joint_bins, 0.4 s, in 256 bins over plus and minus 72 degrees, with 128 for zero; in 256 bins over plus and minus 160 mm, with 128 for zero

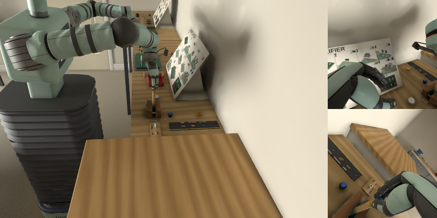R joints 109 21 -102 82 -125 124 -59, 468 -45 148, 0 0 -100, 6 -100 0, 3, tips 14 31 104, 20 45 105, 5 48 105. L joints 22 86 -12 131 93 -50 80, 426 220 241, 0 -64 -77, -100 0 0, 31, tips 13 -17 104, 20 -61 106, 5 -61 105. Torso joints 267. Base. Camera 428 -927 673, 8 80 -59, 100 -7 3

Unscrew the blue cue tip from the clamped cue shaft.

130 146 125 167 103 92 100 0 127 128 128 128 128 128 128 128 128 129 128 127 128 128 128 128 100 128 128 128 128 128 128 128 128 128 128 128 128 128
